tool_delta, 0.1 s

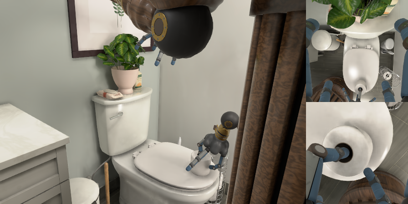R 295 643 1004, -22 93 28, 58 36 -73, 53, tips 0 -37 179, 146 0 158, 0 36 179, -146 0 158. L 17 130 1234, -40 89 21, -7 -26 96, 195, tips 0 109 179, 110 0 179, 0 -109 179, -110 0 179. Camera 1167, 1 31 95, 100 -2 0

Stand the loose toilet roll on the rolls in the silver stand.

R500500500500500500499t500503500i501500499m500498500r499500499 L500500500t500500501i500500500m500500500r500500500
